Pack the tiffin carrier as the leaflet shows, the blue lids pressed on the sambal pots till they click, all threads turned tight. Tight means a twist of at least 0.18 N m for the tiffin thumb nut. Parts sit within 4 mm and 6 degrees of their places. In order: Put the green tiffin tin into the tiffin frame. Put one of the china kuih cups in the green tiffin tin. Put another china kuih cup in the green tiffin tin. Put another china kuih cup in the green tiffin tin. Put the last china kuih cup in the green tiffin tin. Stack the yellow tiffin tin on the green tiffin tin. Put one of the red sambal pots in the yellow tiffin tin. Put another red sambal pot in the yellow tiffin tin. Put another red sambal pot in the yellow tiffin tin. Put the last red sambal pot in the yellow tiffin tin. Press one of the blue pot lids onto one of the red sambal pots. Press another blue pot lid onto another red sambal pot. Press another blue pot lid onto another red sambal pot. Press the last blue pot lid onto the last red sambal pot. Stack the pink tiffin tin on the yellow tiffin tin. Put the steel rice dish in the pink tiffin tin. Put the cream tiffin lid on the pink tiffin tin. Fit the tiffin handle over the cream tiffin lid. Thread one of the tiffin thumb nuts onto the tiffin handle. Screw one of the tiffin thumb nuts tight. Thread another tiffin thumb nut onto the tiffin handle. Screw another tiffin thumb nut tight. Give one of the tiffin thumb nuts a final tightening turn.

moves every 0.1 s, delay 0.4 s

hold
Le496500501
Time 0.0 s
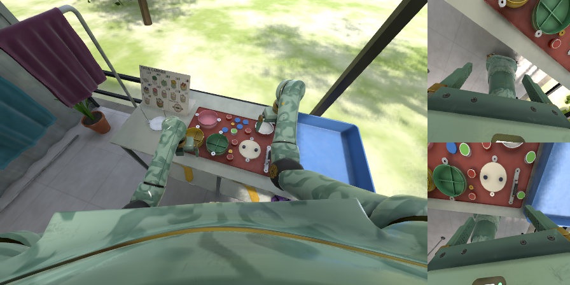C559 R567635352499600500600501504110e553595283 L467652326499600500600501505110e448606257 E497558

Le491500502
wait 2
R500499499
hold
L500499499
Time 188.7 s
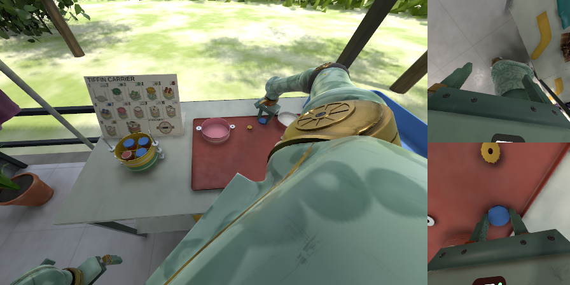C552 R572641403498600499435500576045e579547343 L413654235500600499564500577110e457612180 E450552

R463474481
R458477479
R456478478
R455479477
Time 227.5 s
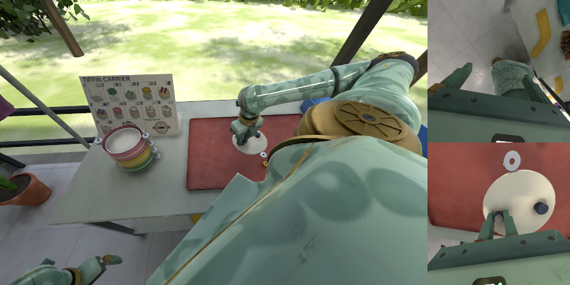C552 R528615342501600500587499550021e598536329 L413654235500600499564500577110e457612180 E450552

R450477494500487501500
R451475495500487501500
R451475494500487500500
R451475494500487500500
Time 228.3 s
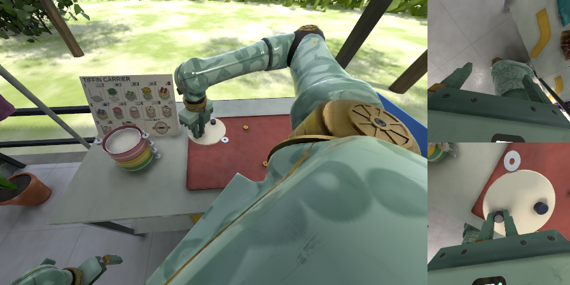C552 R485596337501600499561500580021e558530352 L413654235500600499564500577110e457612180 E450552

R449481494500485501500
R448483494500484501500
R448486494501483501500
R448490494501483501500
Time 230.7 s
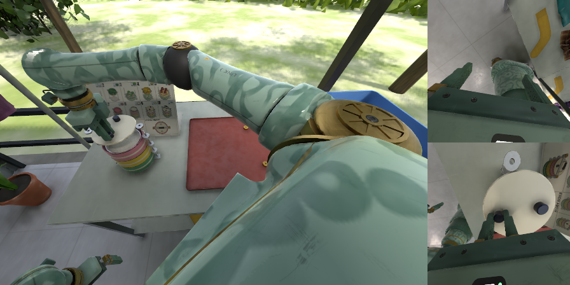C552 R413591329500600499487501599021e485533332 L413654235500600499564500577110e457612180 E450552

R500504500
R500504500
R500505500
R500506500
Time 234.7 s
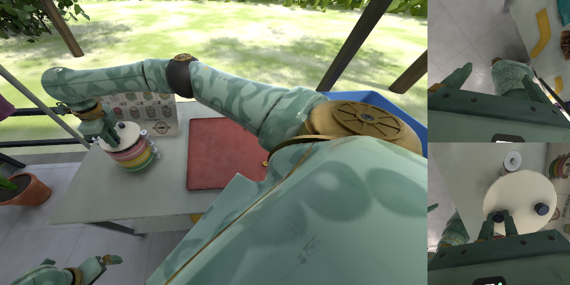C552 R413599329500600499485501599021e485538332 L413654235500600499564500577110e457612180 E450552

hold
R500499500500500500513
hold
hold
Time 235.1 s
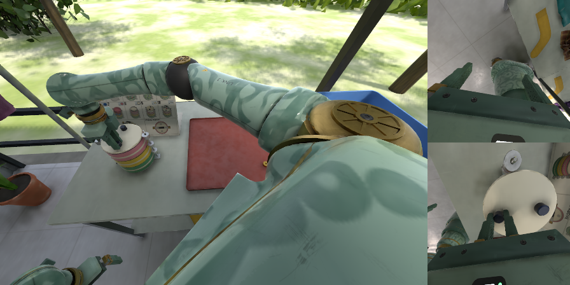C552 R413602329501600497485503599021e485539331 L413654235500600499564500577110e457612180 E450552

hold
hold
hold
hold
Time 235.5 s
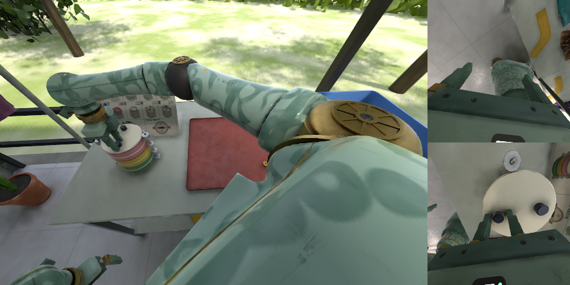C552 R413602329501600497485503599034e485539331 L413654235500600499564500577110e457612180 E450552

R501500499
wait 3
R501489500
R503479500501501500500
R513477501500504500500
R525481502500508500500
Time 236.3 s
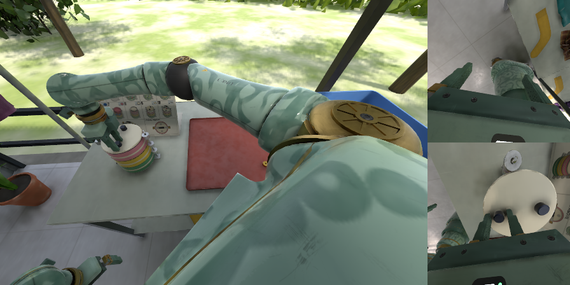C552 R413602329501600497485503599034e485539331 L413654235500600499564500577110e457612180 E450552

R538484504500513500500
R548486505500516500500
R554488506500518500500
R555491506499518499500
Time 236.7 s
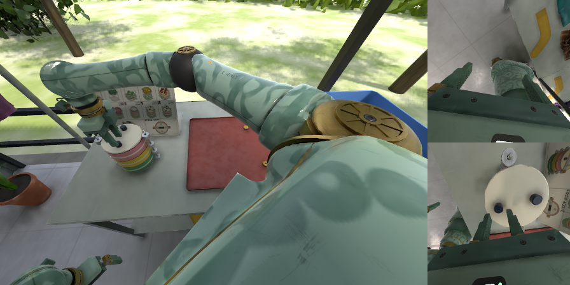C552 R417595329501600498489502599034e488535334 L413654235500600499564500577110e457612180 E450552

R556494505499516499500
R557497505499515499500
R556499504500514499500
R556500504500512499497
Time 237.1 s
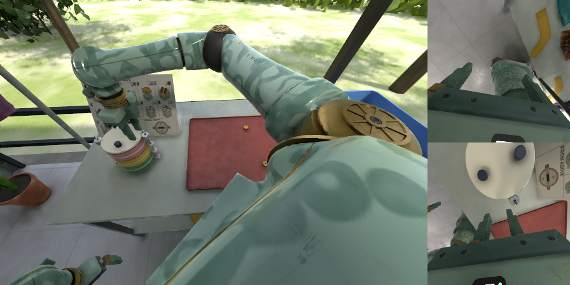C552 R437589332500600499513501599034e505529346 L413654235500600499564500577110e457612180 E450552

R556501504499511499500
R556502504499511499500
R556504503500510499500
R556504503500509499500
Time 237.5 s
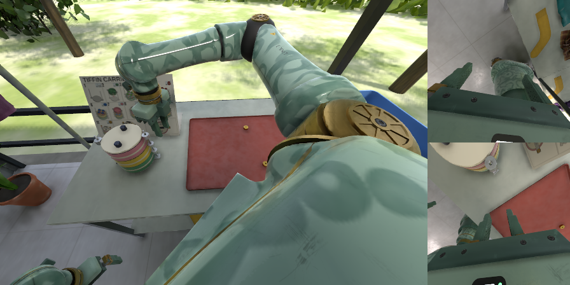C552 R460588334500600499534501594034e527526353 L413654235500600499564500577110e457612180 E450552

R556505503500509499500
R555505504500509499500
R555505504500509499500
R556506503500508499500
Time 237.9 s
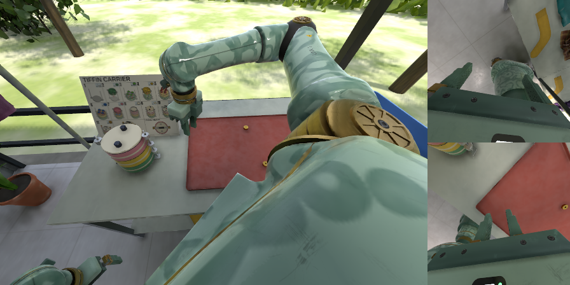C552 R484589335500600499547501588031e551527353 L413654235500600499564500577110e457612180 E450552

R556507503500508499500
R555507503500507499500
R556507503500507499500e549518450
R556507503500508499500e544520446
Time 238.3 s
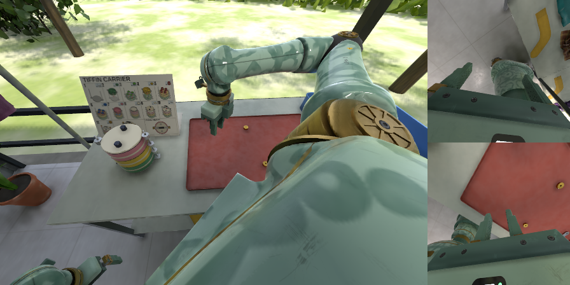C552 R507591337500600499558501581031e577532346 L413654235500600499564500577110e457612180 E450552

R556507503500509499500e536518444
R556508503500509499500e530516442
R556508503500509499500e523515443
R557509503500509499500e518512444
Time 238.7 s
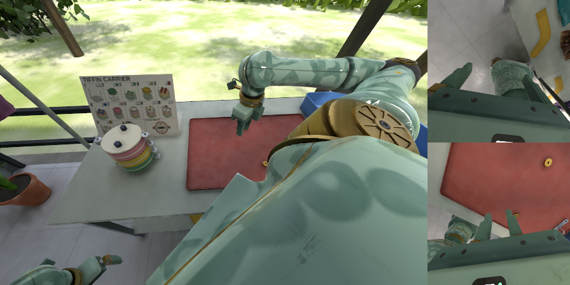C552 R530594338499600499567501575031e600539327 L413654235500600499564500577110e457612180 E450552

R555509503500509499500e512512449
R556510502500510499500e506512454
R555510502500511499500e503512459
R555511502500512499500e500512465
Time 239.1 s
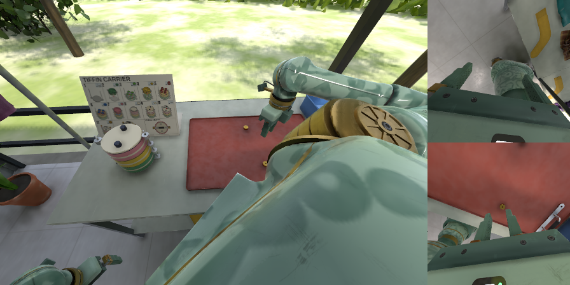C552 R554597340499600499576501565031e613546302 L413654235500600499564500577110e457612180 E450552

R554512502500513499500e502496472
R554514502500514499500e508461479
R554515502501515499500e508443489
R555516502501516499500e504454495
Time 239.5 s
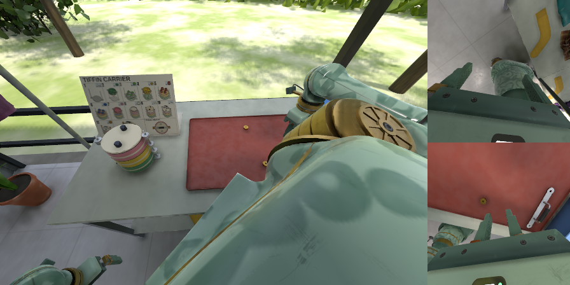C552 R577601341499600499585501553031e616552282 L413654235500600499564500577110e457612180 E450552

R553518502501517499500e501476498
R550520501501518499500e500486503
R543522501501515499500e500488508
R533521501501511500500e500490513
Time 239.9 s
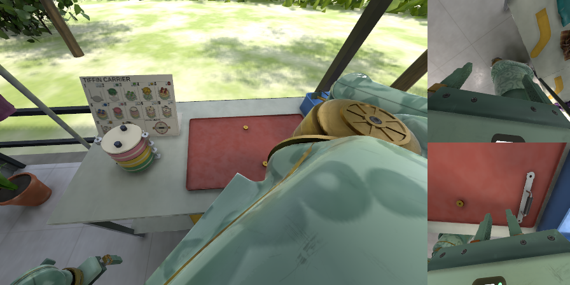C552 R599608342499600499594501534031e618540274 L413654235500600499564500577110e457612180 E450552

R518521501501507500500e500494514
R507520500500503499500e499496513
R501512500e499497508
hold
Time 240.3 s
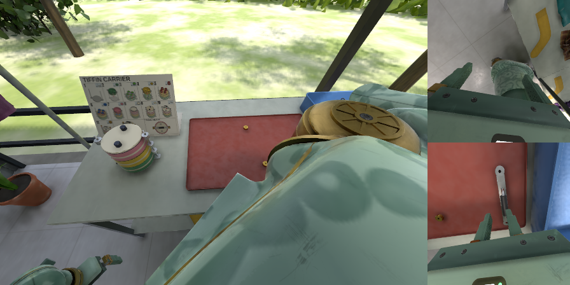C552 R619616342500600500599500511031e619532275 L413654235500600499564500577110e457612180 E450552

hold
hold
R499506498e500498503
R498512497500501500500e499494507
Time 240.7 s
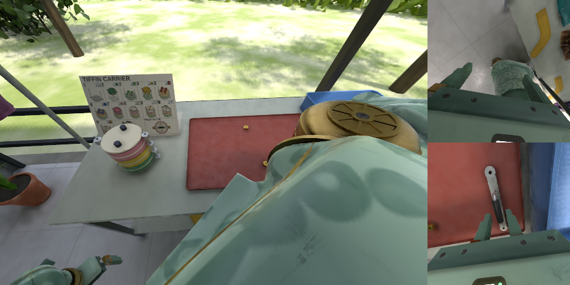C552 R622623342500600500600500507031e619530280 L413653235500600499564500577110e457612180 E450552

R498514498e499496509
R499513500e499500509
R500511500e499500509
R500510500e499499508
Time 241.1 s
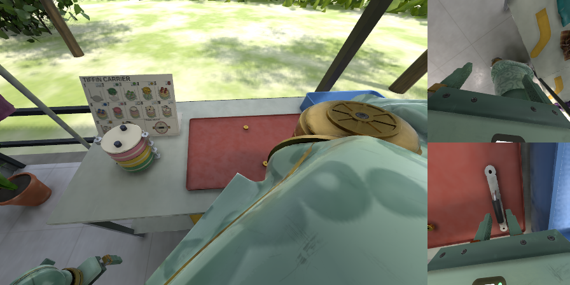C552 R622625342500600500600500507031e618530281 L413654235500600499564500577110e457612180 E450552

R500506500
hold
hold
R500499499501500500477
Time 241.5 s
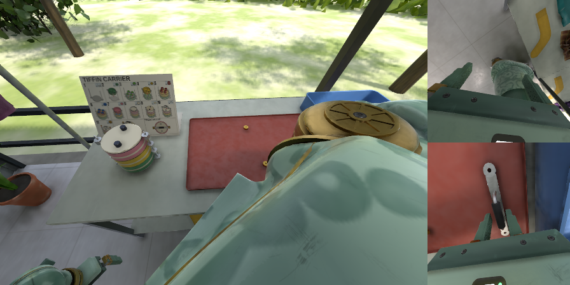C552 R621630341500600500600500506031e618529285 L413653235500600499564500577110e457612180 E450552

hold
R500500500500500500500
R500500500
hold
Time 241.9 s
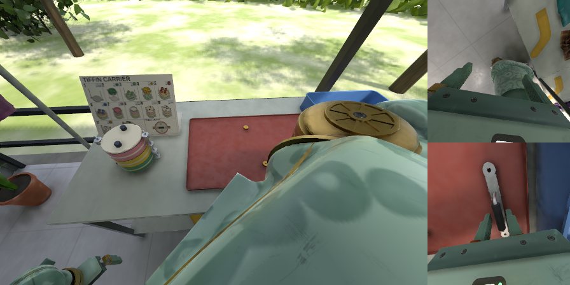C552 R621631342500600500600500506031e618529286 L413654235500600499564500577110e457612180 E450552

hold
R500489500
R499478500
R491477500500499500500
R480481500500497500500e497479502
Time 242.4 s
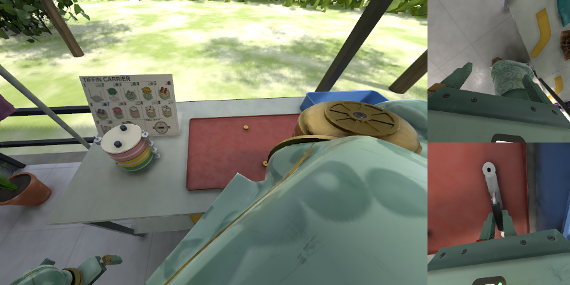C552 R621631341500600501600500506017e618529286 L413654235500600499564500577110e457612180 E450552

R465484500500495500500e495476509
R453486500500494501500e494478512
R445488500500493501500e494483514
R444490500500493500500e494489517
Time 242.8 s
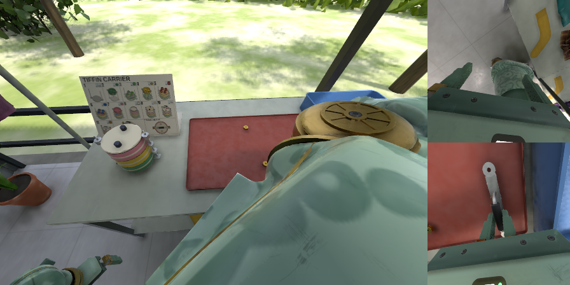C552 R620624341501600501600499506017e618524285 L413654235500600499564500577110e457612180 E450552

R443491500500493500500e494493520
R445492500500493501500e494497521
R444492500500492501500e493501525
R443493500500492501500e492505528
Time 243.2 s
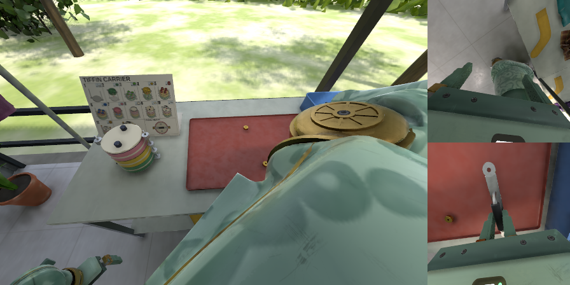C552 R602619341501600501599499515017e615515289 L413654235500600499564500577110e457612180 E450552

R444493500500493501500e490508531
R444493500500493501500e488512534
R444493500500493500500e485515538
R444493500500492500500e481519540
